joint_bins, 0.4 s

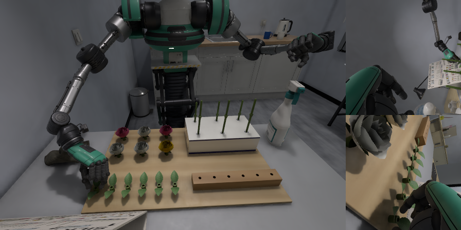R joints 54 37 -57 39 115 -48 -122, 636 -324 820, 52 -7 -85, 14 99 1, 14, tips 15 26 124, 16 67 125, 7 44 74, -10 40 66, -22 39 60. L joints -5 50 31 93 134 -84 -118, 427 387 1111, 73 -51 -45, 24 81 -53, 10, tips 15 -29 124, 15 -65 125, 6 -43 74, -10 -40 66, -22 -39 59. Torso joints 331. Base. Camera 961 -97 1272, -84 6 -54, 9 100 -3

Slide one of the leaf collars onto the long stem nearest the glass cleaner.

128 120 131 114 129 126 118 16 128 131 128 128 124 128 128 128 128 128 128 128 128 128 128 128 128 128 128 128 128 128 26 128 128 128 128 128 128 128 128 128 128 128 128 128 128 128 128 128 128 128
